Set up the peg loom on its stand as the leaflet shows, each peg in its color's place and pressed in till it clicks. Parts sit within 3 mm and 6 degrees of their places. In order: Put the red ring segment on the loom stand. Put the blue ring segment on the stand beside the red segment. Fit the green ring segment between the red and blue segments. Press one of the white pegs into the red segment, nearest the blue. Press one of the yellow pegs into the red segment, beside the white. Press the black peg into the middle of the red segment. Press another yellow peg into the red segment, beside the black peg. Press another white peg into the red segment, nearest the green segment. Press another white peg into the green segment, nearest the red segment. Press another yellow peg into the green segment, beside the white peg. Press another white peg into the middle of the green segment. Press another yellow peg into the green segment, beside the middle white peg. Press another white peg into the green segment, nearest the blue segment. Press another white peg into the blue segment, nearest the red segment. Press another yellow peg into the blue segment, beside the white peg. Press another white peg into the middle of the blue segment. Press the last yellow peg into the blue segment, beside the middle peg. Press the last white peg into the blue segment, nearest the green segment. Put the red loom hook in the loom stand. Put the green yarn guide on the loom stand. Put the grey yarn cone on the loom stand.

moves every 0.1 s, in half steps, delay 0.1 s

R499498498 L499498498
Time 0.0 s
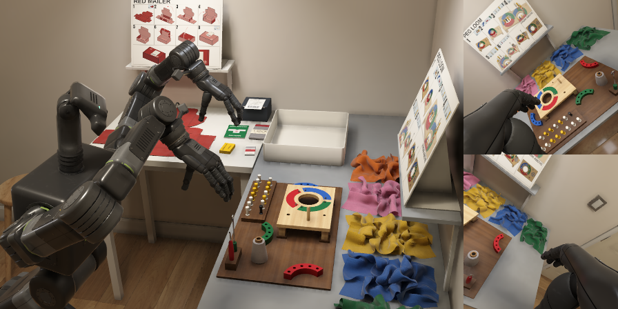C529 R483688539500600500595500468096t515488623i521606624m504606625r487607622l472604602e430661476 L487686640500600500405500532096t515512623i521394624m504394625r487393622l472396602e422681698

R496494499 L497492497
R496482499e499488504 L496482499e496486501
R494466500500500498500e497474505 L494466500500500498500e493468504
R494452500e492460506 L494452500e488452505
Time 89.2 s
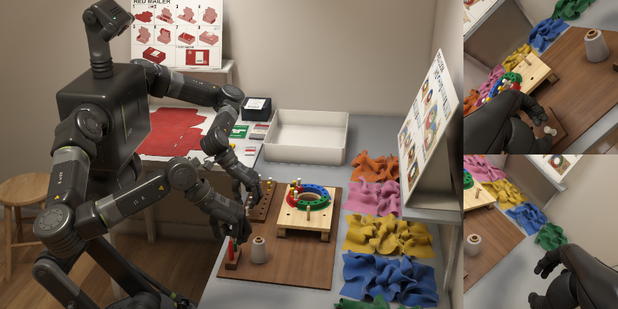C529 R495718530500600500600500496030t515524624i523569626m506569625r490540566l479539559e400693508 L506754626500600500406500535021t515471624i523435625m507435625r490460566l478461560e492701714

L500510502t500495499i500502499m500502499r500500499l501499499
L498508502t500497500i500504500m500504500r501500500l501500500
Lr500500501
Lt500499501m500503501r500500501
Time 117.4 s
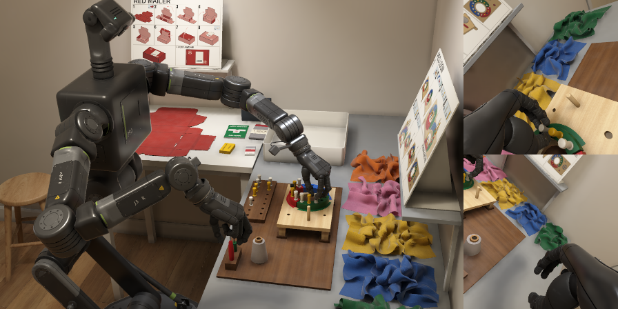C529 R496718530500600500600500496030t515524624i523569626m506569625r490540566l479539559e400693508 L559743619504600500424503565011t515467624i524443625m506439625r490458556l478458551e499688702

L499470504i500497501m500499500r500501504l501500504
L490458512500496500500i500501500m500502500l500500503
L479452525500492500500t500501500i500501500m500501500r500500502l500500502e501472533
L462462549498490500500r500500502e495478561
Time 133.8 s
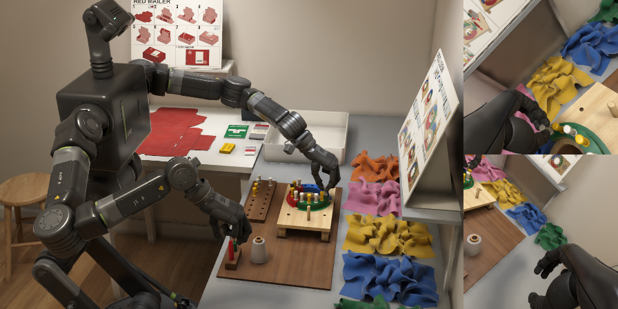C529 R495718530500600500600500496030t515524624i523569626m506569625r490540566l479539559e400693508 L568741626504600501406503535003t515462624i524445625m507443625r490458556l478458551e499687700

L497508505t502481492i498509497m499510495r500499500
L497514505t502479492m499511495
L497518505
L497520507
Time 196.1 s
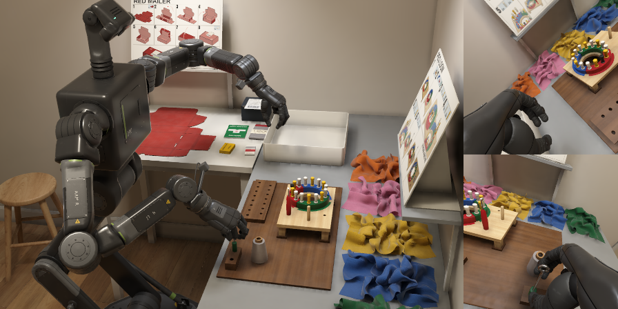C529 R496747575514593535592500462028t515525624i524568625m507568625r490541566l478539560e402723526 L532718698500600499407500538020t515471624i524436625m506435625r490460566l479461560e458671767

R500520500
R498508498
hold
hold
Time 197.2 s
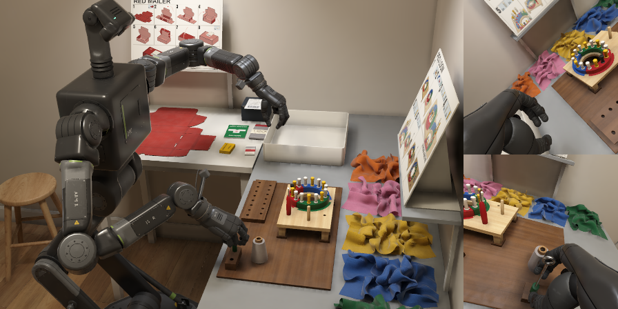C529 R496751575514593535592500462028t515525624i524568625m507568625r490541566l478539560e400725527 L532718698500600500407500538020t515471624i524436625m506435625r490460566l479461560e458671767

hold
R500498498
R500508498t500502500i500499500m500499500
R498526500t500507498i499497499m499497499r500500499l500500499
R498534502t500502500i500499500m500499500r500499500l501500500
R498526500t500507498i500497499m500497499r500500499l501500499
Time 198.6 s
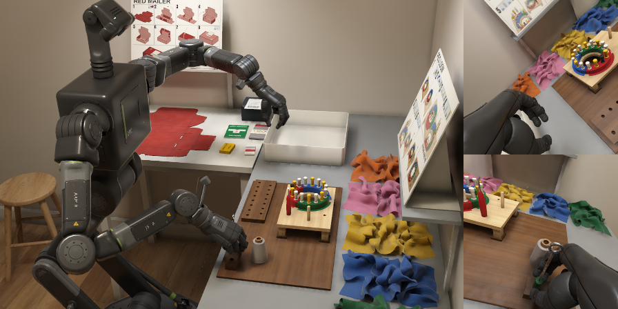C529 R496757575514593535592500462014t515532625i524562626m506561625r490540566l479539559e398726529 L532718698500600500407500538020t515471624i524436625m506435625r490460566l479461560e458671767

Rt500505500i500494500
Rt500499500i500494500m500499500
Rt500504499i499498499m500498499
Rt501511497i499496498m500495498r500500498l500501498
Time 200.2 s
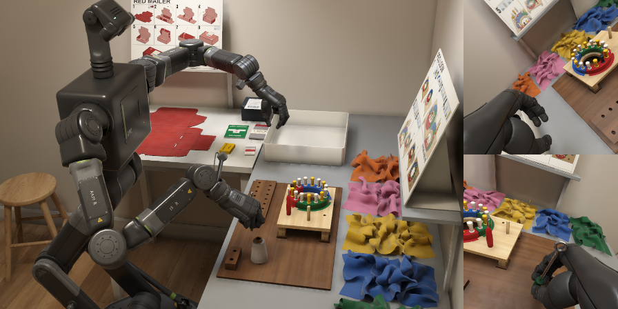C529 R511740582514594532593499463005t515536624i524556626m506558625r490541558l479540552e421726534 L532718698500600500407500538020t515471624i524436625m506435625r490460566l479461560e458671767

R593466543t502516494i498492497m500491496l500501499
R595470543496498499500r500501499
R597474542
R598480544498500498500r500501499
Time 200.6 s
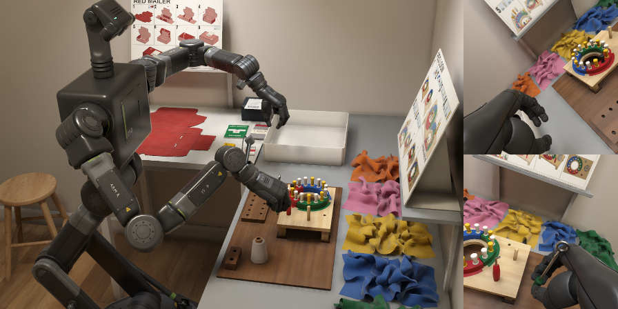C529 R531733591513594530593498463005t515537624i524556626m507557626r490542557l478541551e441722546 L532718698500600500407500538020t515471624i524436625m506435625r490460566l479461560e458671767

R598486544497500497500
R595490543495500497500
R593502541
R589516540497500497500
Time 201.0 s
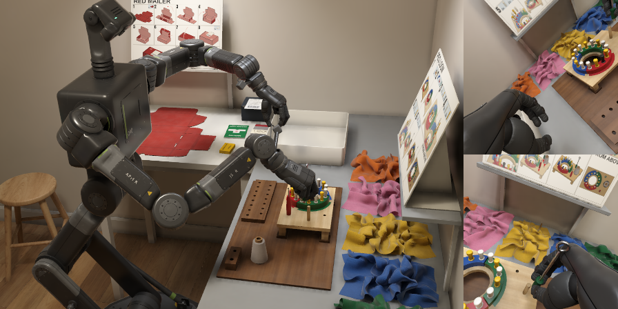C529 R551731601513595528593497464005t515537624i524556626m507557626r490542556l478542551e457714559 L532718698500600500407500538020t515471624i524436625m506435625r490460566l479461560e458671767

R566536529497500497500
R534550513e513492530
R509552502
R497540497500500498500
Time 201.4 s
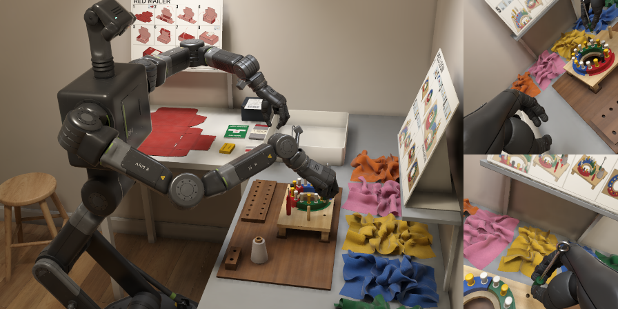C529 R565737608514596526594496465005t515537624i524556626m507557626r490542556l478542551e465708570 L532718699500600499407500538020t515471624i524436625m506435625r490460566l479461560e458671767

R495524497
hold
hold
hold
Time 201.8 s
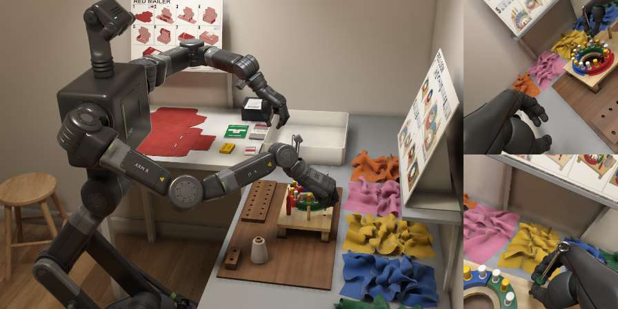C529 R565743607514596526594496465005t515537624i524556626m507557626r490542556l478542551e463710571 L532718698500600500407500538020t515471624i524436625m506435625r490460566l479461560e458671767

hold
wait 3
R495496497
hold
hold
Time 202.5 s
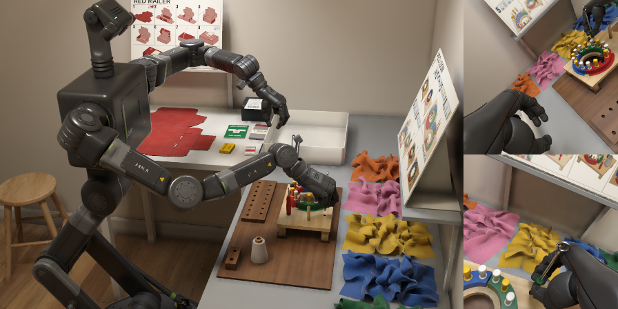C529 R565743607514596526594495465005t515537624i524556626m507557626r490542556l478542551e463710571 L532718698500600499407500538020t515471624i524436625m506435625r490460566l479461560e458671767

hold
R498508498502498498500
R498516498503498495500
R498518498
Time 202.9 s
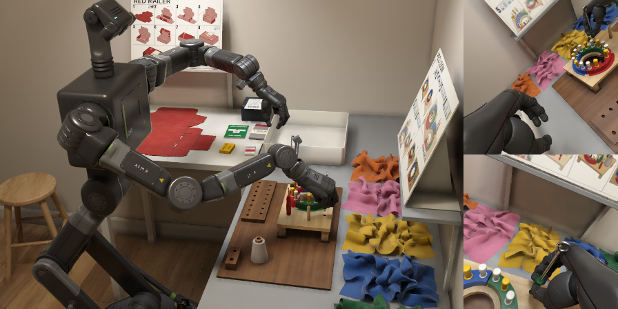C529 R565744607515595526594495466005t515537624i524556626m507557626r490542556l478542551e463711570 L532718698500600499407500538020t515471624i524436625m506435625r490460566l479461560e458671767

R498512498t502515495m499490495r500501500
R498508498
R498508498
R498506498
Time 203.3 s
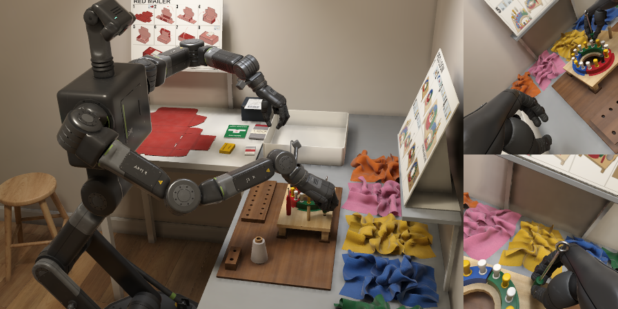C529 R565747607516595527594494466005t515536624i524556626m507557626r490543556l478542551e462713570 L532718698500600499407500538020t515471624i524436625m506435625r490460566l479461560e458671767

R498504498
R498504498
R498504498
R498502498
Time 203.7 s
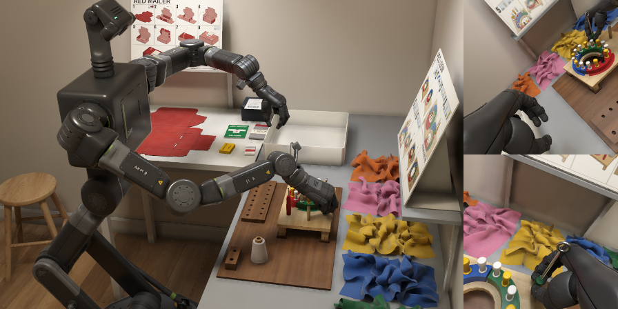C529 R565748607516595527594494466005t515536624i524556626m507557626r490543556l478542551e462713571 L532718698500600499407500538020t515471624i524436625m506435625r490460566l479461560e458671767

hold
hold
R498502498
R498506498
R498508498
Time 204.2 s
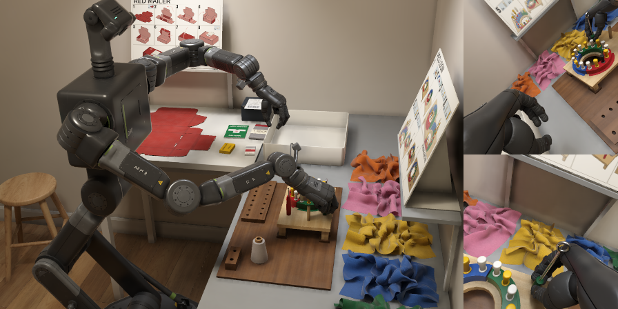C529 R565749607516595527594494466005t515536624i524556626m507557626r490543556l478542551e461713571 L532718698500600499407500538020t515471624i524436625m506435625r490460566l479461560e458671767

R498506498
R498504498
hold
hold
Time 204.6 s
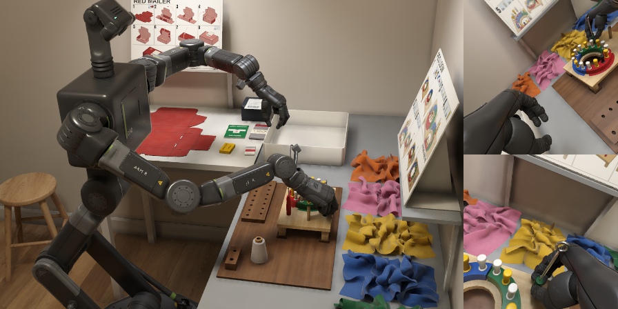C529 R565750607516595527594494466005t516536624i524556625m507557625r490543556l478542551e461714571 L532718698500600499407500538020t515471624i524436625m506435625r490460566l479461560e458671767

R498500498t501508498i499496499m499495498
R498498498t499500500i500500501m500499500
R498496498t500499500i500501500m500501500
Rt500499500i500502500m500502500
Rt500498499i500503499m500503499
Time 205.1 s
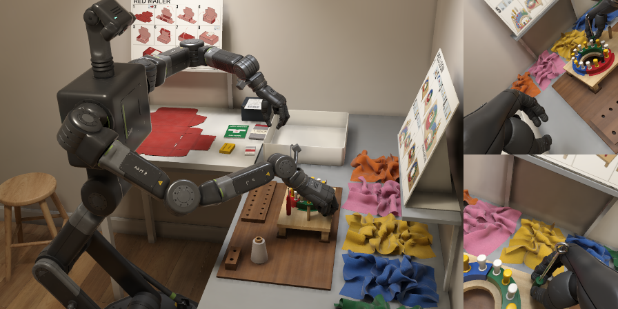C529 R565750607516595527594494466008t515534625i524557626m506558626r490543556l478542551e461714571 L532718698500600499407500538020t515471624i524436625m506435625r490460566l479461560e458671767

Rt500498500m500503500
Rt500492500i500509500m500508500r500498503l500500502
R497496497r500497504l500499503
R496490493i499507500r500498507l501498506
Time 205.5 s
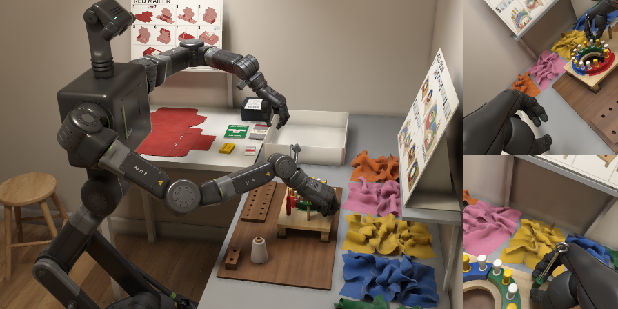C529 R565750607516595527594494466018t515530625i524563626m506564626r490542558l478541552e461714571 L532718698500600499407500538020t515471624i524436625m506435625r490460566l479461560e458671767

R493482485t500498500
R488470474r500500504l500500503
R484460465r500500502l500500502
R476450466497498503500r500500502l500500502
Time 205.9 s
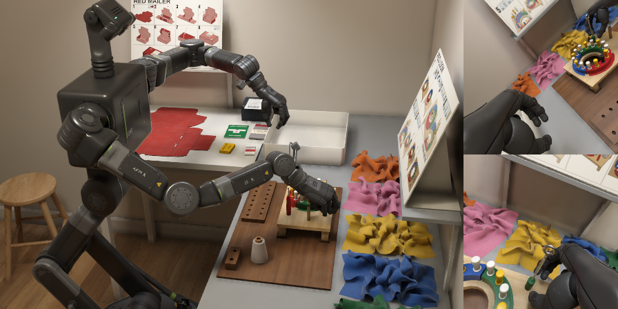C529 R564746604516595527594494466026t515526625i524567626m506567626r490540564l478540557e461714568 L532718698500600499407500538020t515471624i524436625m506435625r490460566l479461560e458671767

R465446471493496504500t500498500i500502500m500502500r500500502l501499502
R439454462489494506500t500492500i500507500m500508500e480500445
R413472449489494506500t500487500i500513500m500513500e460512429
R399486440487494507500t500487500i500513500m500513500e446518422
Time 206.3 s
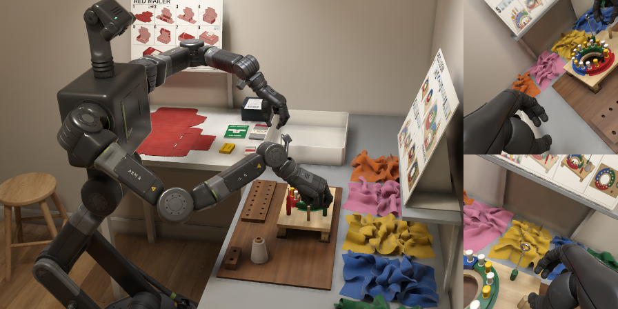C529 R555737596513597522595495468035t515522625i524572626m506572626r490540566l479539559e458713560 L532718698500600499407500538020t515471624i524436625m506435625r490460566l479461560e458671767

R397494439488494509500i500508500
R397502439488494509500
R397506441488494509500
R399512442488494509500
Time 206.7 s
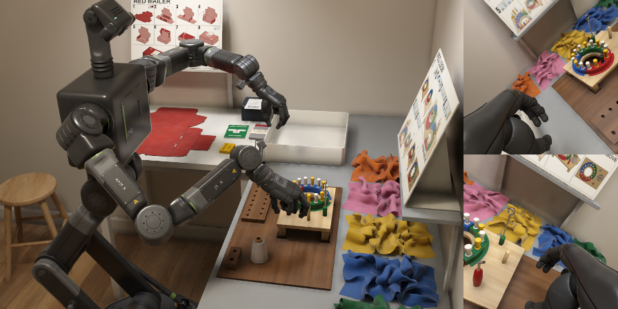C529 R534736584508599514596496472056t515511625i524582626m506582626r490540566l479539559e446717544 L532718698500600499407500538020t515471624i524436625m506435625r490460566l479461560e458671767

R406516445488494509500
R422522453487494507500
R441524466487494507500
R465528481489496506500
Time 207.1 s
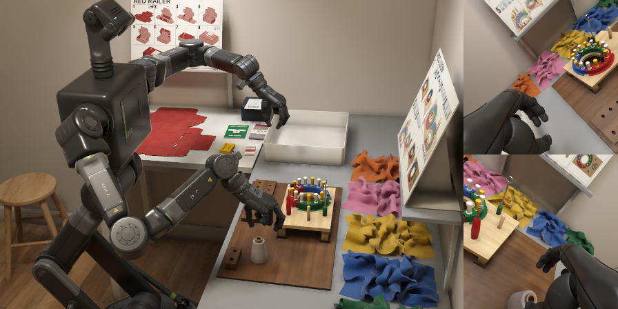C529 R516740573503600505597498476056t515511625i524582626m506583626r490540566l479539559e432718533 L532718698500600499407500538020t515471624i524436625m506435625r490460566l479461560e458671767

R486524493493498506500
R498516498497498503500
hold
hold
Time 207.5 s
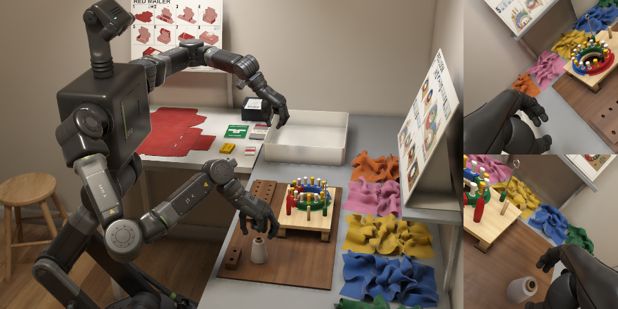C529 R513744572500600500598500478056t515511625i524582626m506583626r490540566l479539559e429719531 L532718698500600499407500538020t515471624i524436625m506435625r490460566l479461560e458671767

hold
R498516498t500503500i500499500m500499500
R498532500t500509499i500496499m500496499r500500499l500500499
R498542500t500503500i500499500m500499500r500499500l500500501e488508503
R500540500t500508499i500496500m500495499r500500499l500500499
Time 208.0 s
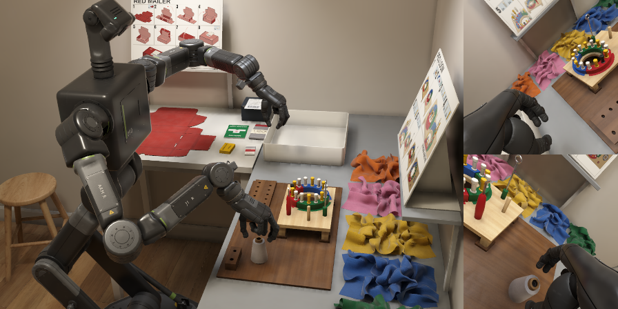C529 R513747572500600500598500479052t515514624i524581625m506581625r490540566l479539559e427720531 L532718698500600499407500538020t515471624i524436625m506435625r490460566l479461560e458671767

R500532500t500497500i500500501m500499500r500500501l500500501
R500520500
Ri500501500
hold
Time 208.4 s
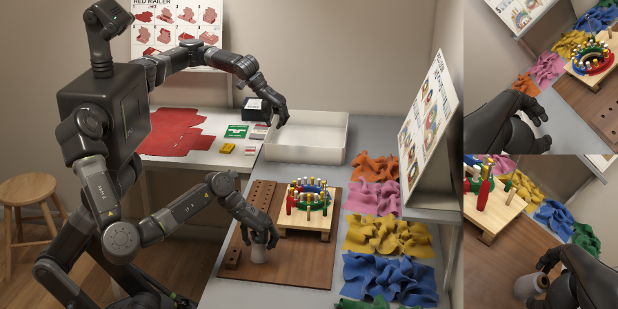C529 R514754572500600500598500478048t515516624i524579626m506579625r490540566l479539560e426721532 L532718698500600499407500538020t515471624i524436625m506435625r490460566l479461560e458671767

hold
Rt500505500i500495499m500495500
Ri500495500
Rt500505500i500495500
Rt500504500i500496500m500495500
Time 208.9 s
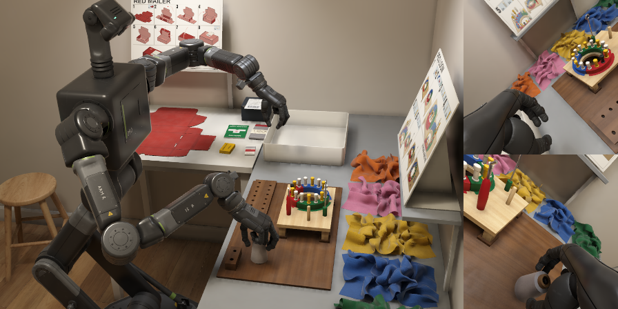C529 R514754572500600500598500478043t515517624i524576625m506575625r490540566l479539560e426721532 L532718698500600499407500538020t515471624i524436625m506435625r490460566l479461560e458671767

Rt500504500i500495500
Ri500495500m500496500
Rt500504500i500495500m500495500
Rt500499500i501500500m500498500
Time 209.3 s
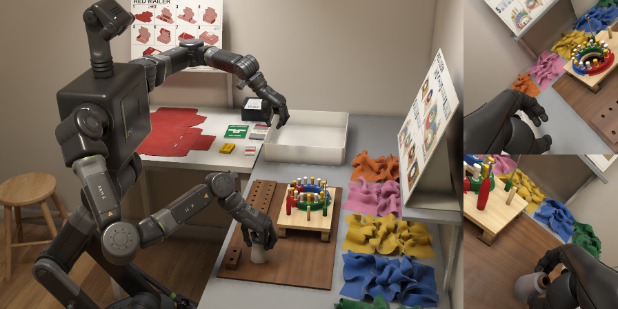C529 R514754572500600500598500478034t515521624i524571625m506571625r490540566l479539560e426721532 L532718698500600499407500538020t515471624i524436625m506435625r490460566l479461560e458671767

Rt500507499i500497499m500498499r500500499l500500499
Rt501515497i499494498m500495498r500500497l501500497
Rt502521495i498490498m500492497
Rt502519495r500500497
R498494498t502519495i499489498m499490497r500500497l501500497
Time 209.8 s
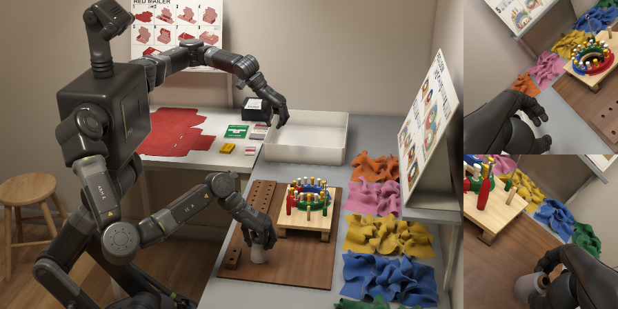C529 R514754572500600500598500478031t515524624i524569625m506569625r490540564l479539558e426721532 L532718698500600499407500538020t515471624i524436625m506435625r490460566l479461560e458671767

R498482498r500500497
R502464502r500500497
R511448506m500491497r500500497l500500498
R527434519
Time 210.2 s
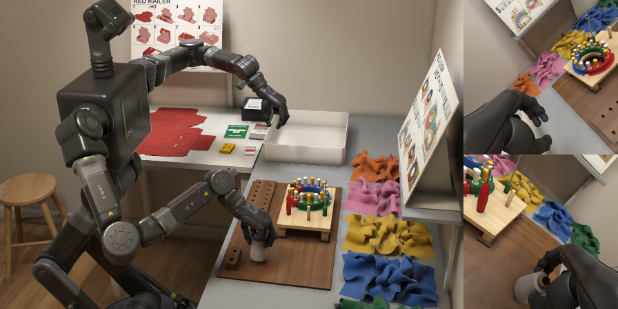C529 R514751572500600500598500478030t515524624i524569626m506569625r490540561l480539555e427720532 L532718698500600500407500538020t515471624i524436625m506435625r490460566l479461560e458671767

R542424534r500501497l500501498
R557422545
R569430553
R576440557i498489497r499501499l500501499
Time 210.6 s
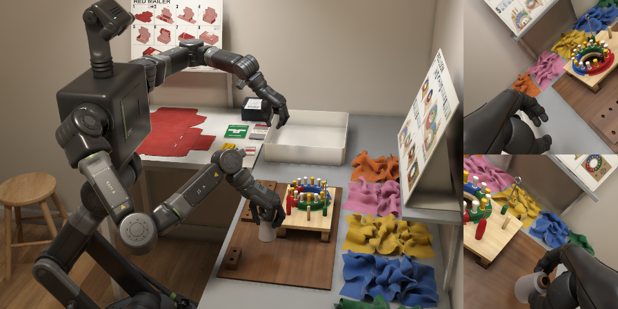C529 R522737578500600500598500478030t515524624i524569626m506569625r491540558l479540553e439717537 L532718698500600500407500538020t515471624i524436625m506435625r490460566l479461560e458671767

R578448559
R578456559
R579464561r500501499l500501499e568454567
R572476556
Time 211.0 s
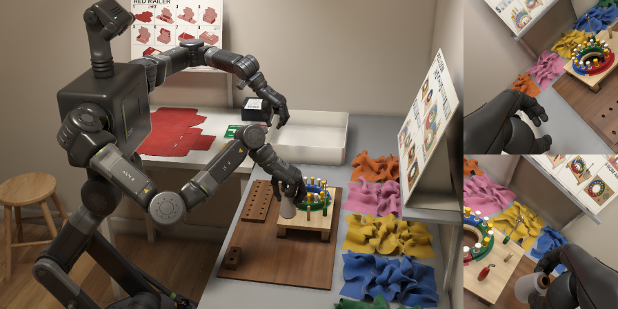C529 R538726590499600500598501478030t515524624i523569625m506569625r490541557l479541552e456709551 L532718698500600500407500538020t515471624i524436625m506435625r490460566l479461560e458671767

R559486546
R542502532
R522510516
R507514505
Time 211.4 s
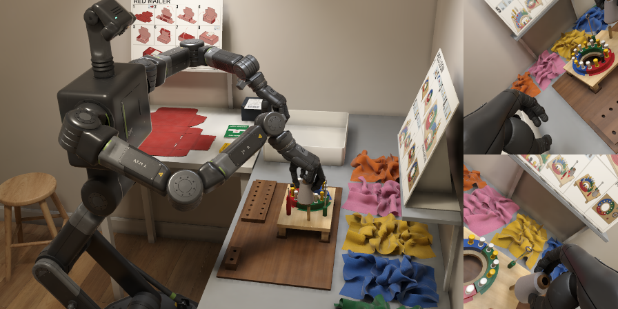C529 R551724601499600500598501479030t515524624i523569625m506569625r490542556l478542551e466702563 L532718698500600499407500538020t515471624i524436625m506435625r490460566l479461560e458671767

hold
hold
hold
hold
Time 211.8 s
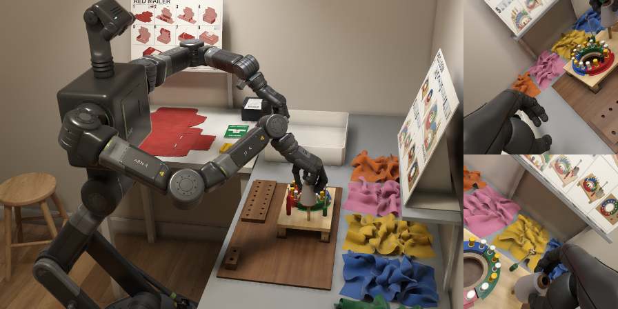C529 R552726601500600500598500478030t515524624i523569625m506569625r490542556l478542551e466702564 L532718698500600499407500538020t515471624i524436625m506435625r490460566l479461560e458671767

R500500498
R502504498502500500500
R500508500
R498510498
R498508498
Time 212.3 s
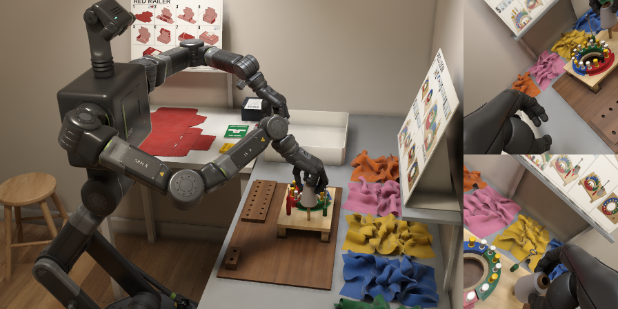C529 R553727602500600501598500478030t515524624i523569625m506569625r490542556l478542551e466703564 L532718698500600499407500538020t515471624i524436625m506435625r490460566l479461560e458671767

R498506498
R498506498
R498506498
R498504498
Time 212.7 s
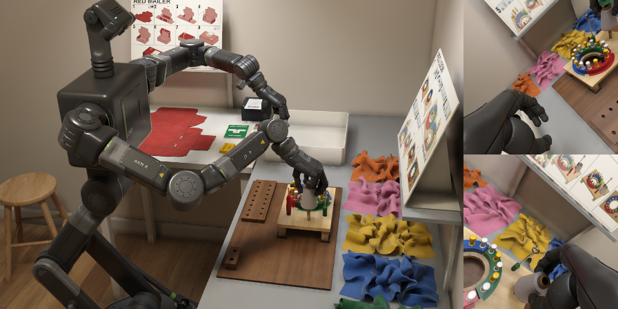C529 R553729602500600501598500478030t515524624i523569625m506569625r490542556l478542551e465704564 L532718698500600499407500538020t515471624i524436625m506435625r490460566l479461560e458671767

R498504498
hold
hold
hold
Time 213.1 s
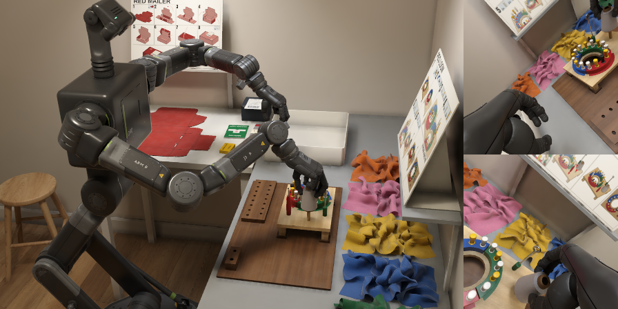C529 R553730602500600501598500478030t515524624i523569625m506569625r490542556l478542551e465704564 L532718698500600499407500538020t515471624i524436625m506435625r490460566l479461560e458671767

R498512498
R498528498
R498538498
R498536498
R498530498
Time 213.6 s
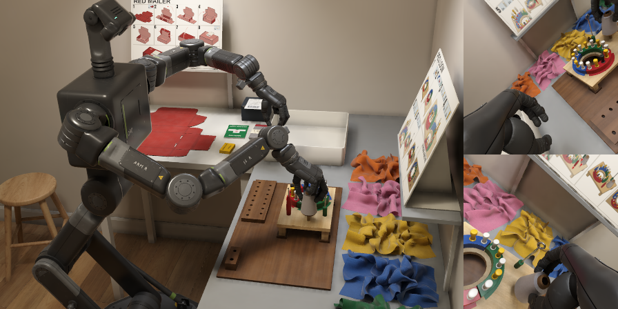C529 R553735602500600501598500478030t515524624i523569625m506569625r490542556l478542551e464707564 L532718698500600499407500538020t515471624i524436625m506435625r490460566l479461560e458671767

R498522498
R498516498
R498512498
hold
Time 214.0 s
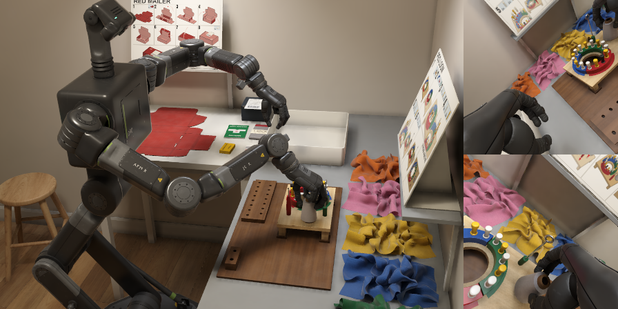C529 R553741602500600501598500478030t515524624i523569625m506569625r490542556l478542551e463709565 L532718698500600499407500538020t515471624i524436625m506435625r490460566l479461560e458671767

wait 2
R498498498t501510498i499494499m500495499
R498496498t500501500i500500501m500500501
Rt500499500i500501500m500501500
Rt500499500i500502500m500502500
